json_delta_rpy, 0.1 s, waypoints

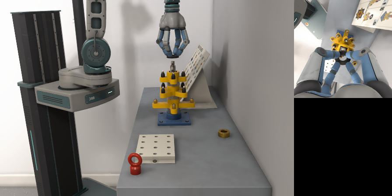R 440 213 301, 0 0 -100, 99 13 0, 32, tips 0 -26 156, 25 0 156, 0 25 156, -26 0 156. Base. Camera 1111 -841 482, -59 76 -29, 80 60 -4

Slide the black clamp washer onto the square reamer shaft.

{"arm": {"position": {"x": -0.7, "y": 0.6, "z": -2.8}, "rotation": {"roll": -0.2, "pitch": 0.0, "yaw": 0.5}, "grip": 0.11, "thumb": {"thumb_x": 0.0, "thumb_y": 9.5, "thumb_z": -4.0}, "index": {"index_x": -17.5, "index_y": 0.0, "index_z": -8.5}, "middle": {"middle_x": 0.0, "middle_y": -17.4, "middle_z": -8.6}, "ring": {"ring_x": 18.5, "ring_y": 0.0, "ring_z": -8.5}}, "base": {"forward": 0.1, "left": 0.0, "turn_left": 0.0}}
